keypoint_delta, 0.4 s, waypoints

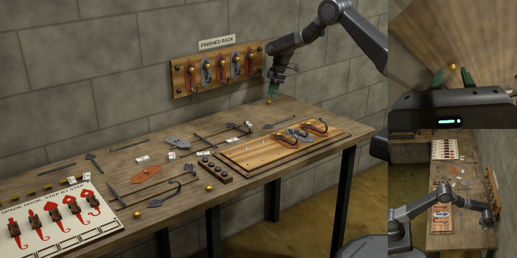R 344 719 1856, -24 97 -3, 14 0 -99, 42. Base. Camera 1572, -2 43 90, 100 5 0

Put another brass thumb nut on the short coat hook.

R490535498499501499500500499 B500500500
